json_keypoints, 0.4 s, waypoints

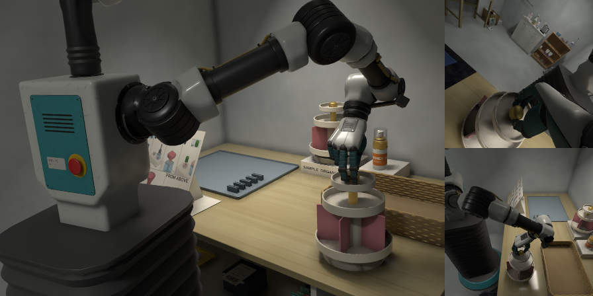R 345 -469 1020, 0 0 -100, -99 15 0, 19, tips 11 30 124, 25 63 125, 6 64 125, -10 43 56, -22 42 51. Base. Camera -636 -663 1399, 84 47 -28, 46 -88 -9
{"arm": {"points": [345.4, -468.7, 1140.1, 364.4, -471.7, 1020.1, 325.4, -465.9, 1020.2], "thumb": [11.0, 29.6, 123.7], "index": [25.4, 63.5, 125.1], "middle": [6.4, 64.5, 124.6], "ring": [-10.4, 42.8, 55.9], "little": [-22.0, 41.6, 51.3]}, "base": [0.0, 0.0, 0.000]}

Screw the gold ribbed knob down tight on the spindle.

{"arm": {"points": [344.8, -469.0, 1138.3, 356.3, -472.9, 1018.3, 333.0, -465.6, 1018.4], "thumb": [22.9, 54.8, 114.6], "index": [22.2, 51.2, 121.1], "middle": [5.8, 53.7, 120.0], "ring": [-10.7, 43.1, 55.4], "little": [-21.5, 41.1, 52.1]}, "base": [-0.1, 0.1, 0.000]}
